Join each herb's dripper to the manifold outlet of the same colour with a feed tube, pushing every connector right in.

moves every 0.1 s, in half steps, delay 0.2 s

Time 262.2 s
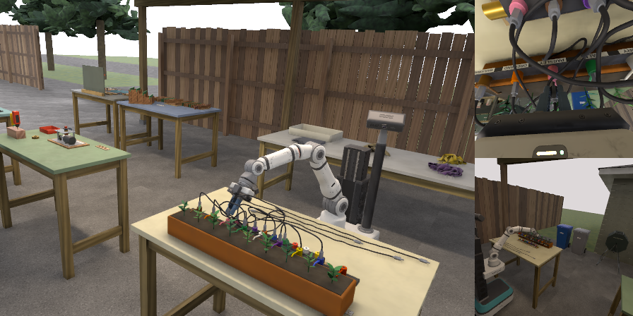C517 R499670605457578454573500431014e602615682

R502512499
R492512509
R485506520
R479500529
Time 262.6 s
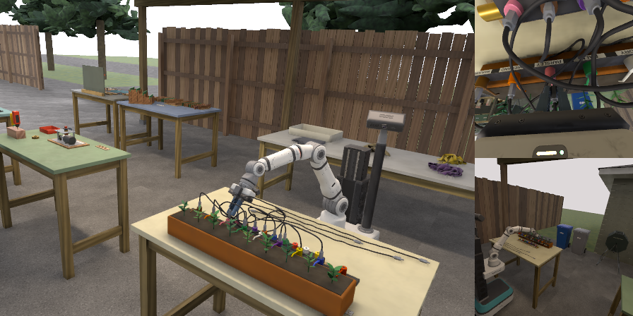C517 R500671604457578454573500431014e603615682

R478500533
R485500522
hold
R509490488
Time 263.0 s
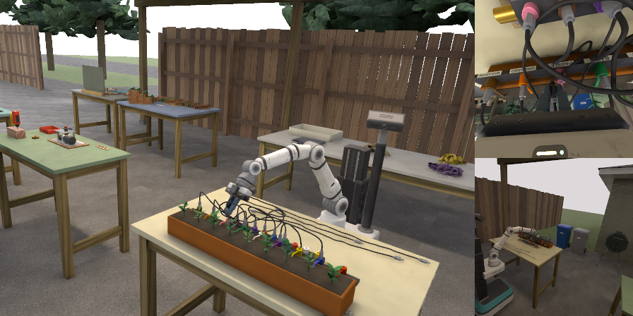C517 R496672609457578454573500431014e601616684

R519484475
R522484473
R515490480
R507500489
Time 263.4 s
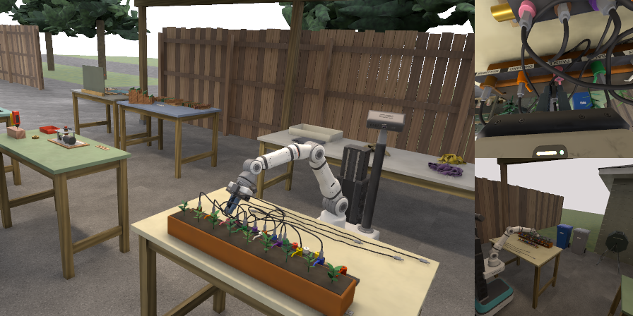C517 R498670607457578454573500431014e602615683

R502504496
R500506500
hold
hold
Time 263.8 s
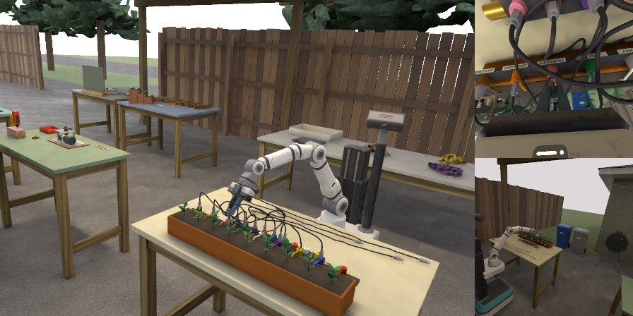C517 R500670605457578454573500431014e603615682

hold
R500504500
R500508500
R500512500
R500512500
R500514500
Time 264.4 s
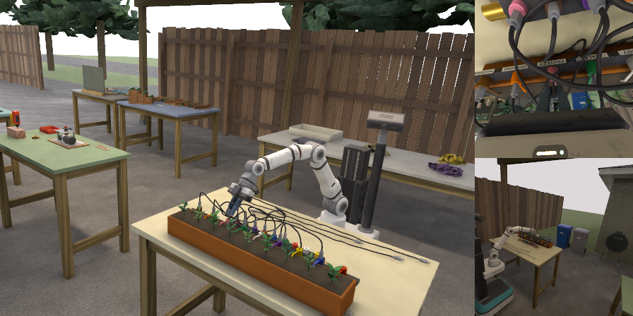C517 R500671605457578454573500431014e603615682

R500516500
R500522500502500499500
R500528500
R500526500502500496500
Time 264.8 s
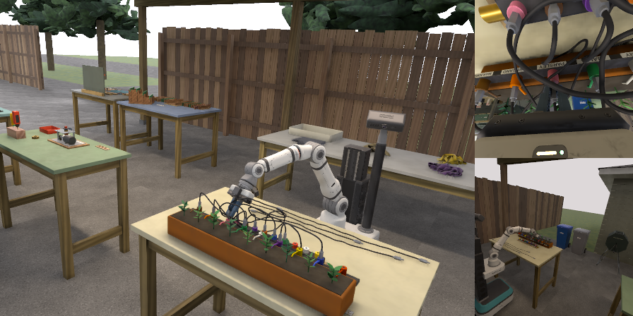C517 R500673605456577454573500431014e603615682

R499528498503500495500
R499522498
hold
R500514500503500498500
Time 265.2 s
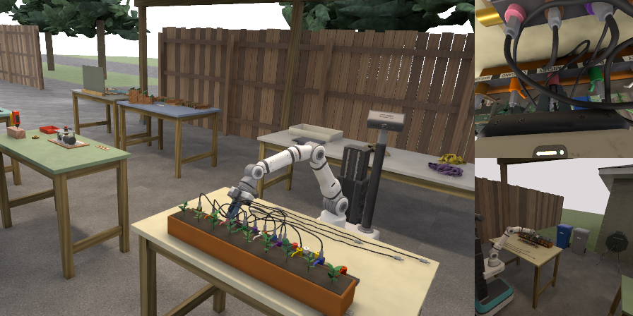C517 R499675605457577454573500431014e602616682

R500506500
R500502500502500499500
R501498502
hold
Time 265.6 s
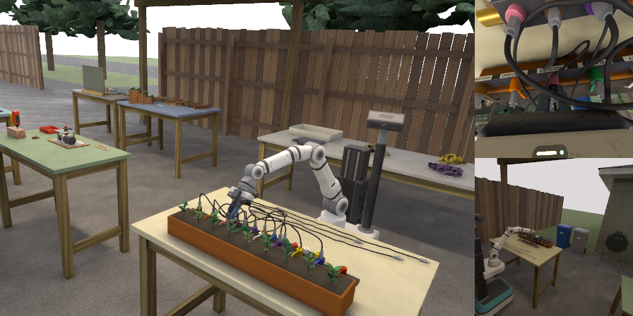C517 R499675605457578454573500431014e602616682

hold
hold
R501498502500500500511
hold
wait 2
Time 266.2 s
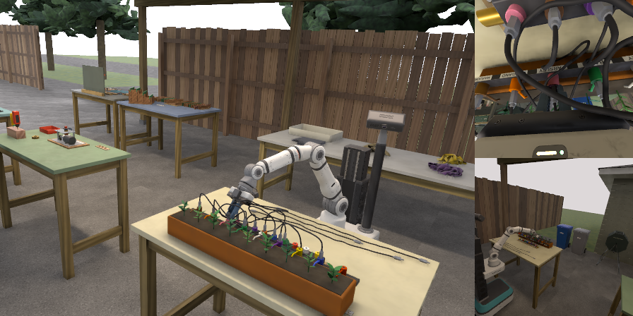C517 R499675605457578454573500431014e602616682

R500500500
hold
hold
R504478505503504498500
R510454513508508494500
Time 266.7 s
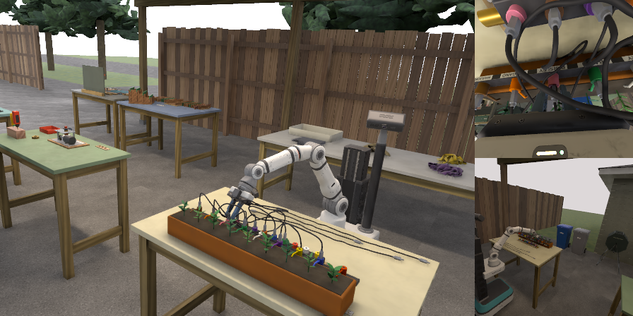C517 R500675605457578454573500431025e602616682

R518426519511514489500
R521412524515518483500
R528402526517522479500
R543404525518524478500
